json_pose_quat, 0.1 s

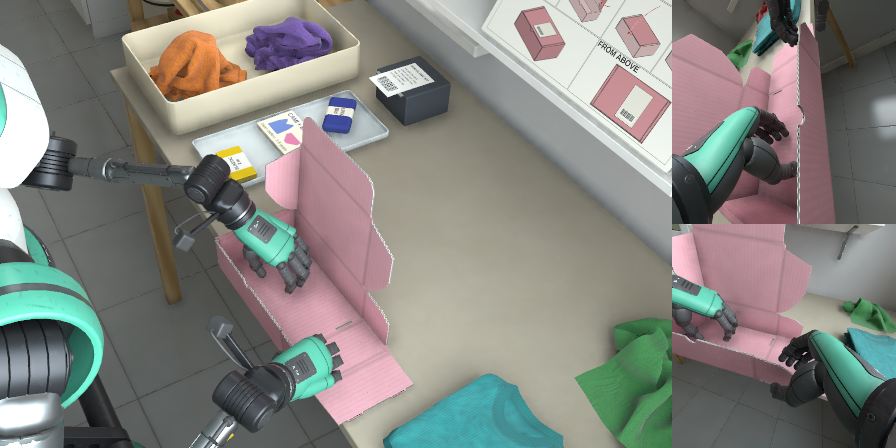R 414 -168 833, 16 51 -84, 98 0 18, 36, tips 15 22 124, 21 72 125, 4 73 126, -12 73 122, -27 75 109. L 472 23 799, 16 9 -98, -50 86 0, 43, tips 15 -18 124, 21 -75 126, 4 -77 125, -13 -77 122, -28 -79 109. Base. Camera 80 -850 1871, 36 61 -70, 87 -50 1
{"right": {"position": [0.414, -0.168, 0.833], "rotation": [0.123, -0.663, -0.695, -0.250], "gripper": 0.036, "thumb": [0.015, 0.022, 0.124], "index": [0.021, 0.072, 0.125], "middle": [0.004, 0.073, 0.126], "ring": [-0.012, 0.073, 0.122], "little": [-0.027, 0.075, 0.109]}, "left": {"position": [0.472, 0.023, 0.799], "rotation": [0.089, -0.260, 0.961, 0.025], "gripper": 0.043, "thumb": [0.015, -0.018, 0.124], "index": [0.021, -0.075, 0.126], "middle": [0.004, -0.077, 0.125], "ring": [-0.013, -0.077, 0.122], "little": [-0.028, -0.079, 0.109]}, "base": [0.000, 0.000, 0.000]}

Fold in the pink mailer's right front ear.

{"right": {"position": [0.417, -0.169, 0.832], "rotation": [0.124, -0.663, -0.695, -0.249], "index": [0.021, 0.071, 0.125], "middle": [0.004, 0.072, 0.126], "little": [-0.028, 0.075, 0.109]}, "left": {"position": [0.471, 0.025, 0.789], "rotation": [0.084, -0.259, 0.961, 0.038], "gripper": 0.047, "index": [0.023, -0.083, 0.127], "ring": [-0.013, -0.076, 0.122]}}
